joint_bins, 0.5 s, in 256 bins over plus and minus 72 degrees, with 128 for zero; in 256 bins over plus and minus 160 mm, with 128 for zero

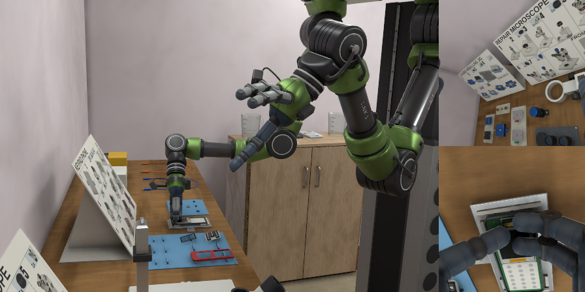R joints 23 13 80 44 -93 91, 545 -325 19, 2 7 -100, -37 -93 -7, 1, tips 0 -10 130, 12 9 131, -12 7 130. L joints 16 29 116 20 -112 30, 703 348 432, 90 24 -37, -19 -55 -81, 126, tips 0 75 145, 12 -74 147, -12 -74 147. Torso joints 720. Base. Camera 1049 942 557, -45 -87 -21, -89 45 3

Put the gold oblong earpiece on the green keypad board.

128 128 128 128 128 128 23 128 122 129 128 133 129 128 133 129 128 128 128 128 128 128 255 128 128 128 128 128 128 128 128 128 128 128 128 128
